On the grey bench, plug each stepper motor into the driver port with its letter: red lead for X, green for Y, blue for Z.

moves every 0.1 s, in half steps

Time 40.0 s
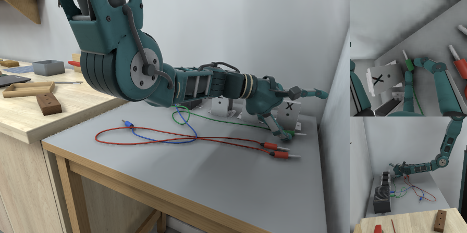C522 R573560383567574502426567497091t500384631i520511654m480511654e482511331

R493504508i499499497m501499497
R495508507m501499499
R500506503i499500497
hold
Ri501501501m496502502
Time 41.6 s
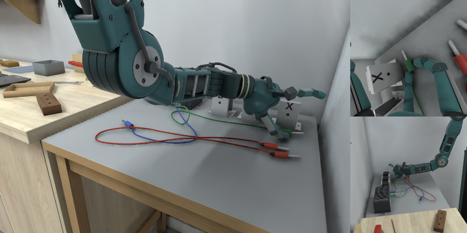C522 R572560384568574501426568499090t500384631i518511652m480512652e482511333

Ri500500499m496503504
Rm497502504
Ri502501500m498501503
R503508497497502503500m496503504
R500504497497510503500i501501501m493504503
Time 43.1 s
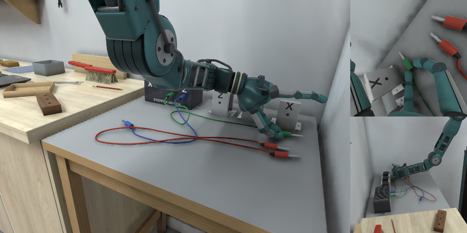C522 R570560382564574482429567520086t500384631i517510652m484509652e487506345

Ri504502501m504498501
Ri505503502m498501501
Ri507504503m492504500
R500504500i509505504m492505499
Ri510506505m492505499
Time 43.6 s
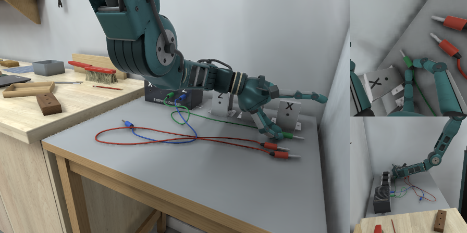C522 R570560383564574481429567520087t500384631i518510652m484509652e487506345

Rm492505499
R499508498498502501500i511506505m492505500
R500508497497502503500m494503501
R500510497497502503500i512507503m498501503
R500510497m506497502
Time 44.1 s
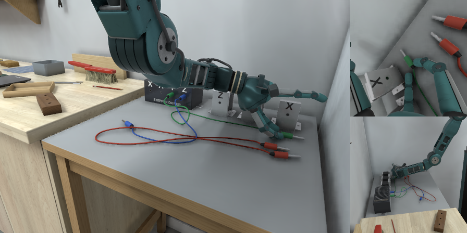C522 R570560383564574480429567520092t500384631i519511653m477513651e488505346

Ri512507502m508495502
Ri510506501m508495501
Ri490494499m508495501
Ri488493497m516490490
Ri489493498m513492491
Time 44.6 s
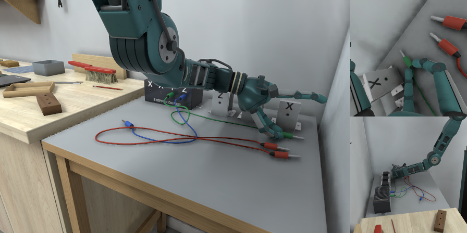C522 R570561382563574479428567520078t500384631i513508651m491505652e488505346

Ri493496498m511494492
Ri494497498m505497496
Ri493497498
Rm505498497
Ri493496498
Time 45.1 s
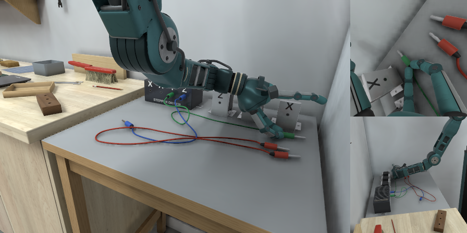C522 R570561382563575479428567520074t500384631i511506652m494504648e488505346

Ri492496497
Ri492496497
hold
hold
R499490498505496496500
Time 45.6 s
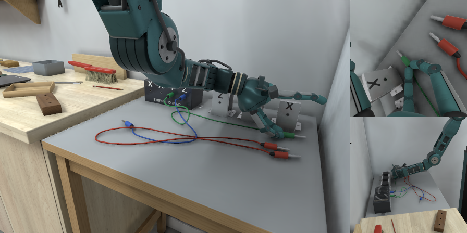C522 R570561382563575479428567520074t500384631i510506652m493504649e488505346

R497478497507490492500
R494470492502480490500
R490466490496472488500
R487464490489468486500
R489462493485464484500
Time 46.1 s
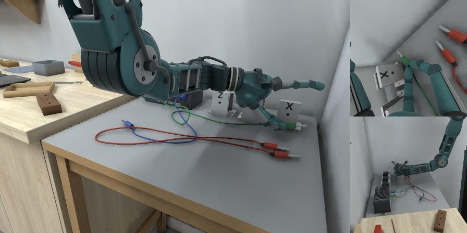C522 R568553381572568492432573506074t500384631i510506652m493504649e480511333

R493458495484462480500
R495458497484460477500
R496464498488458479500
R494472499492458486500
R490482498495460494500
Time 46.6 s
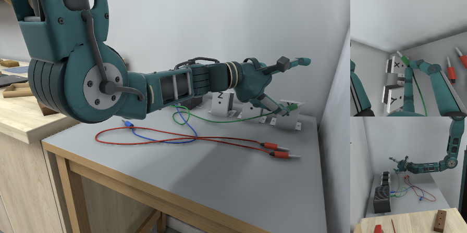C522 R567543381582555513449582473074t500384631i510506652m493504649e471514318

R485490497500462500500
R479498496503464507500
R475500497504466512500
R472502497501468514500
R472504500498468514500
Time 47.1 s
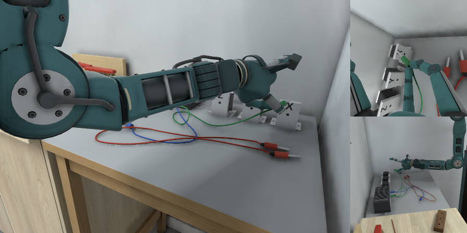C522 R561543381570560539455579458074t500384631i510506652m493504649e462514309

R474504503499468511500
R475506507496466511500
R476508509493464511500
R473514508491466508500
R466522509488466504500
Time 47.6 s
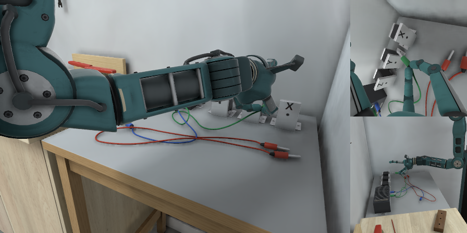C522 R553545382549569554463572442074t500384631i510506652m493504649e460514310

R463528514484468503500
R474530526486476501500
R488530536488484502500
R497520525493492501500
hold
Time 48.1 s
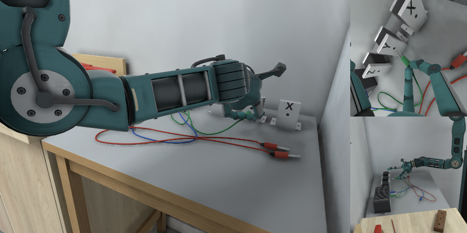C522 R547552389538575554475564428074t500384631i510506652m493504649e464514312

R500500500
hold
hold
R502498506
R504494512
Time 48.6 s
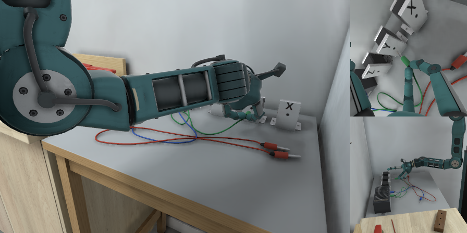C522 R547552389538575554475564428074t500384631i510506652m493504649e464514312

R506496511
R505498509
R505500509
R505500509
R506500511
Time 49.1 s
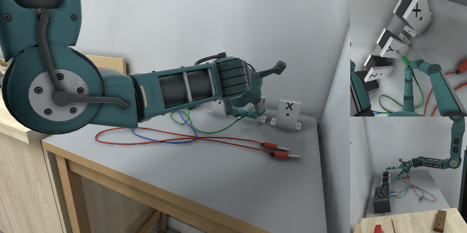C522 R549552392538575554475564428074t500384631i510506652m493504649e466514313

R508498514
R510498515
R508498517
R508500517
R509500518
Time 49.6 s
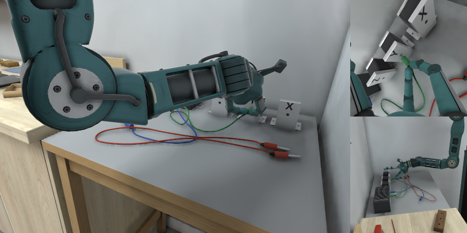C522 R551551395538575554475564428074t500384631i510506652m493504649e470514315

R511498520
R512498521
R512498521502500499500
R512498521
hold
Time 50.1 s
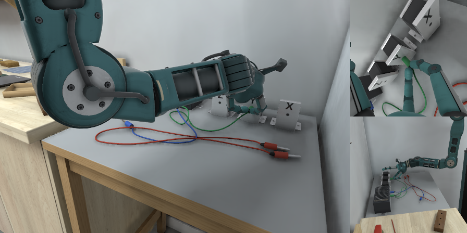C522 R552551398538575554475564428075t500384631i511506652m492505649e472514317

hold
R504502505
R498502494
R498502494
R497502497i492495497
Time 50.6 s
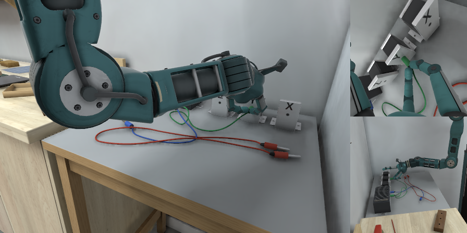C522 R552551397538575554475565428074t500384631i510506652m493504649e471514316

hold
hold
Ri507504500m492505499
Ri508505499
hold
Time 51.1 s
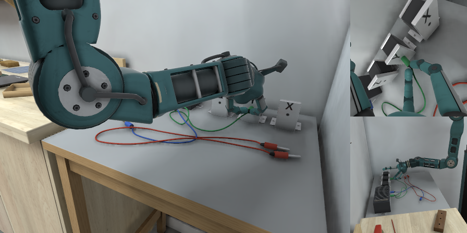C522 R552551397538575554475565428080t500384631i513507652m488507648e471514316

Ri509505500m490506501
Ri504503501m495503503
Ri502501501m497502504
Rm500500503
hold
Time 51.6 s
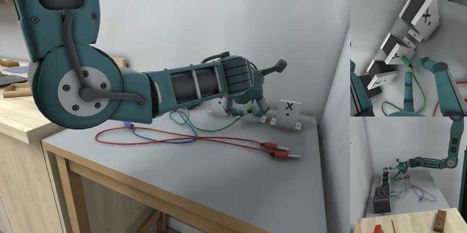C522 R552551397538575554475565428091t500384631i519511652m481511652e471514316

hold
hold
R500492500e500492500
R500478500m500500501e500478500
R500464500e500464500
R500454500e499458498
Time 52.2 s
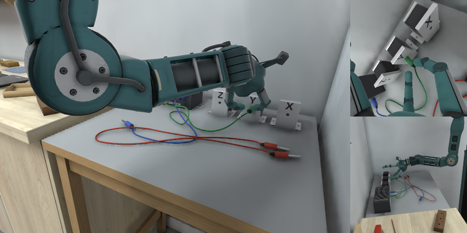C522 R552546397538575554475565428090t500384631i519511652m481511653e471510316

R500446500e499456498
R500448500e499456498
R500456500e500456500
R500458500e500458500
R500458500e500458500
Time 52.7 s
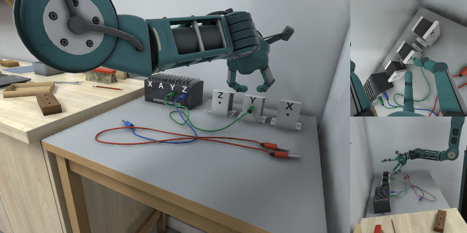C522 R552533397538575554475565428090t500384631i519511652m481511653e471498316

R500458500e500458500
R500460500e500458500
R500460500e500458500
R500464500e500458500
R500476500e500462500
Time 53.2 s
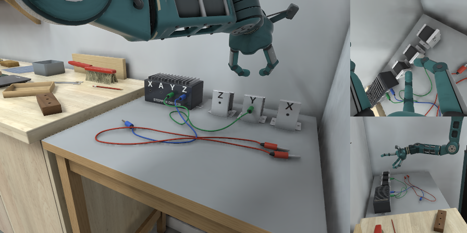C522 R552522397538575554475565428090t500384631i519511652m481511653e471487316

R500490500
hold
hold
hold
hold
R501508494504510505500
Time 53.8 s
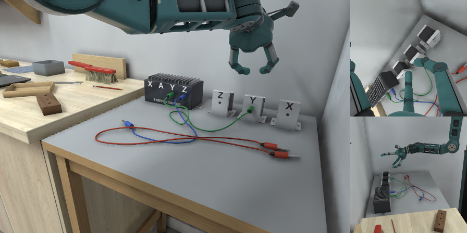C522 R552522397538575554475565428090t500384631i519511652m481511653e471484316

R501516489508520507500
R500524484511528507500
R501526482512532508500
R499528480512532511500
R501528479510534510500
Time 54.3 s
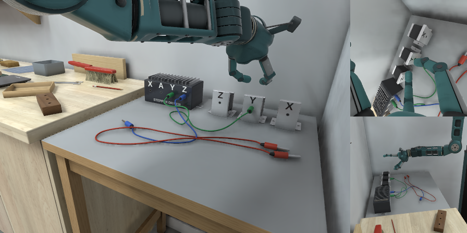C522 R552528393545573551454568443090t500384631i519511652m481511653e467484314

R502528480510534510500
R501528479509534511500
R501528476506534511500
R500528474504534512500
R500528477503534513500
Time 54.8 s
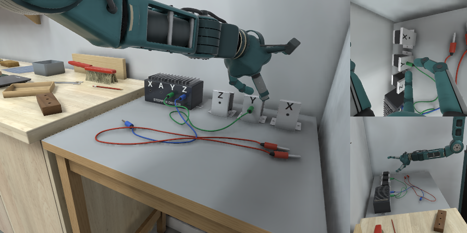C522 R553535386552575541432566466090t500384631i519511652m481511653e466484312

R500528477502534512500
R500528477502534512500
R500526477502534512500
R498524478499534511500
R497522477497534512500
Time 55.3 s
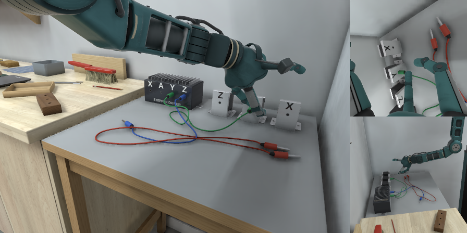C522 R553543380554580525419558491090t500384631i519511652m481511653e469484315

R496524475496536514500
R495522478496534514500
R495522481494534512500
R497522480492534512500
R497522480490532513500
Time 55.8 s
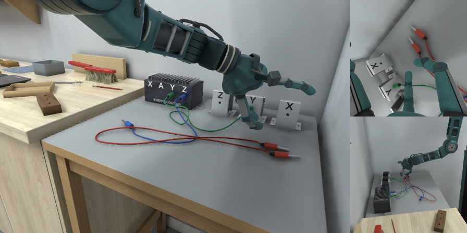C522 R551549373550587505414548516090t500384631i519511652m481511653e473484322

R495522481488530514500
R499524486487524513500
R502522490488516510500
R503514495492506506500
hold
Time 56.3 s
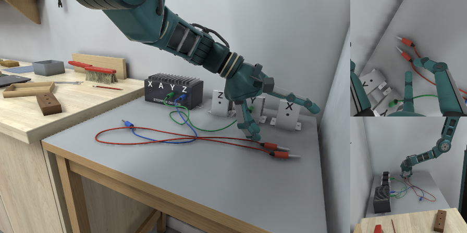C522 R551555369540591488414542527090t500384631i519511652m481511653e479482331

hold
R500498500500500500500
R503500500499500498500
R519512492497500490500
R534522485495500484500
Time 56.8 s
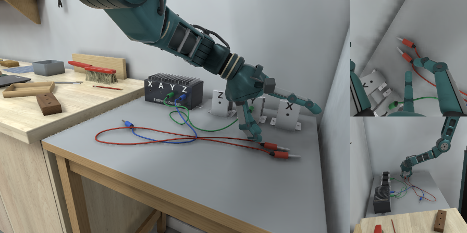C522 R553556369543589487415545527090t500384631i519511652m481511653e480482332

R528522487496500488500
R515518496
R503516497
R500512497
R499506498
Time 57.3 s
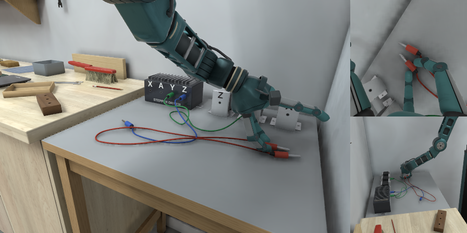C522 R557560367547587485417550526090t500384631i519511652m481511653e484480337

hold
hold
Ri492495501m508495501
Ri486492495m514492495
Ri488493496m512493495
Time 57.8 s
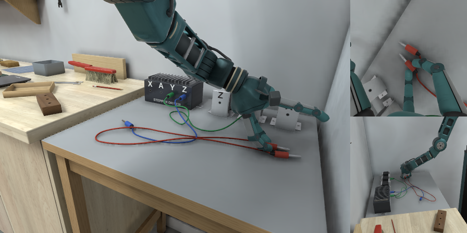C522 R557561367547587485417550526082t500384631i514508653m487508653e484480337

R500502500i491495495m509495495
Ri492496496m508496496
Rm508496496
Rm508496496
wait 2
Ri483490490m517490490
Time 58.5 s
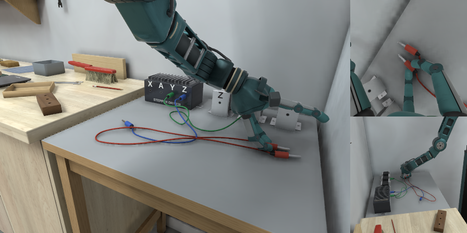C522 R557561367547587485417550526081t500384631i513508652m487507652e484480337

hold
Rm516491490
Ri484491490
hold
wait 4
R500488503503496495500
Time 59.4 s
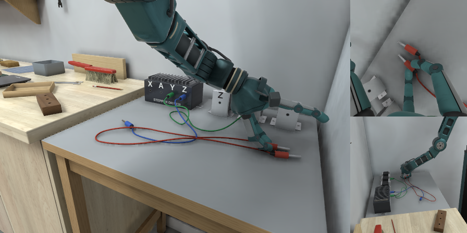C522 R557561367548587485417550526080t500384631i513507652m488507652e484480337

R499476506507490489500
R499468508502480490500
R497466512495470491500
R500470516490466490500
R503476516488466492500
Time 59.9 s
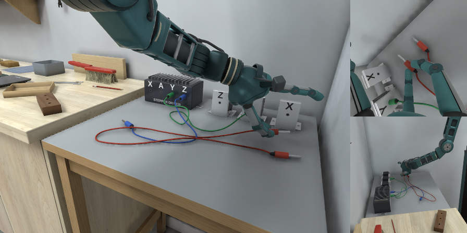C522 R557552370557582495418557505080t500384631i513507652m488507652e477483327

R507478515487466493500
R510478512485466491500
R515478509485466491500
R519480508485464494500
R521486507486464496500
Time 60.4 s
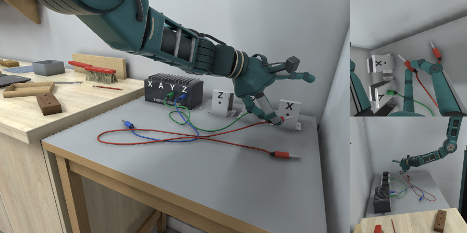C522 R561547374562578504426560471080t500384631i513507652m488507652e474484321

R521490507486464498500
R518496506487466500500
R518498506487466500500
R515500506490464500500
R513500507491464502500
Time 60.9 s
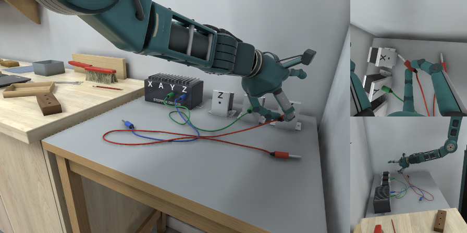C522 R565546375559579514440555442080t500384631i513507652m488507652e473484319

R512502506494466502500
R513500507496468501500
R511504504496466501500
R510506502496466501500
R508512504494464502500
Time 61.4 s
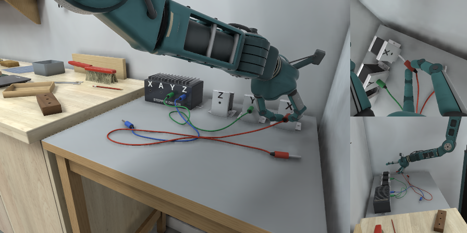C522 R568547377552581528460552424080t500384631i513507652m488507652e477484319

R508516507494464505500
R510518512494472505500
R513516520495480507500
R510510515497488505500
hold
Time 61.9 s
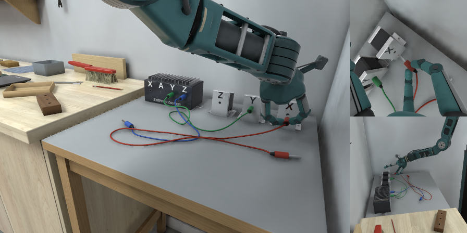C522 R570551380542584533475546415080t500384631i513507652m488507652e487482322

hold
hold
hold
R503500507498500501500
R507500515
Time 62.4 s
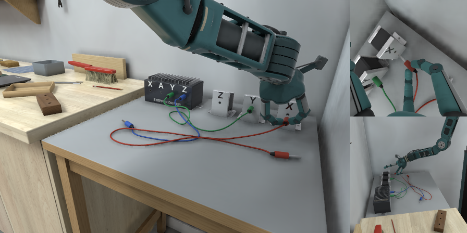C522 R570551381542585533474546415080t500384631i513507652m488507652e487482323

R507500515497500500500
R503500510
R502500509
R505498509
R507498512
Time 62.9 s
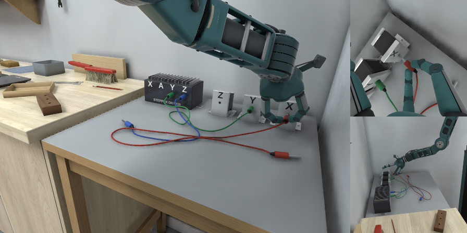C522 R572551384542585532474545415080t500384631i513507652m488507652e489481325

R508500514
R510502515
R508500517
R509498518
R508500517
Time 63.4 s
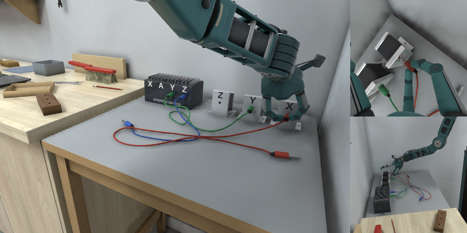C522 R574552388542585532474545414080t500384631i513507652m488507651e493480327

R509498518
R509500518
R511502517
R511502517
hold
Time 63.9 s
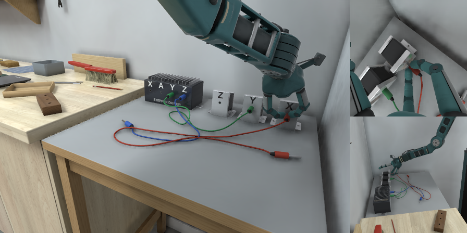C522 R575551390542585532474545414078t500384631i511507651m489506651e496478329

R505502509
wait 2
Ri508505499m492505499
hold
Ri508505499m492505499
Ri507504501m493504501
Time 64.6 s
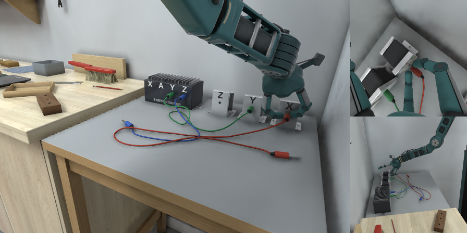C522 R576551392542585532474545414088t500384631i518510650m483510649e497478330

Ri501501502m499501502
Ri498499503m501499503
hold
Rm502499501
Ri498499500
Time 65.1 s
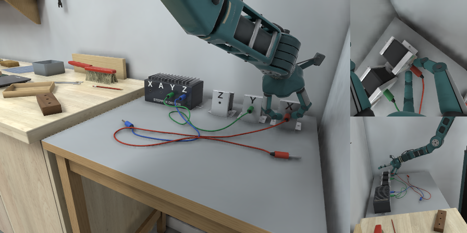C522 R576551391542585532474545415089t500384631i518510653m482510652e497478330

hold
hold
hold
R486504470498506501500
R473506444497514503500
